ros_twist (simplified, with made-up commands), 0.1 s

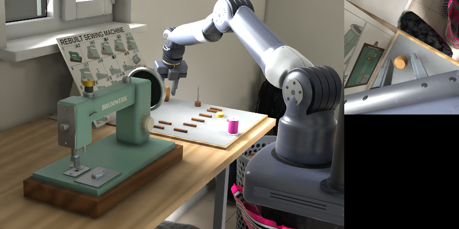R 665 -409 46, 24 -24 -94, -71 -70 0, 38. Base. Camera -222 1313 558, 43 -85 -29, -89 -46 4

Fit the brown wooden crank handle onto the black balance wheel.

twist: {linear: {x: 0.004, y: 0.002, z: 0.002}, angular: {x: 0.00, y: 0.00, z: 0.00}}
gripper: {position: 0.038}
cmd_vel: {linear: {x: 0.000, y: 0.000}, angular: {z: 0.00}}
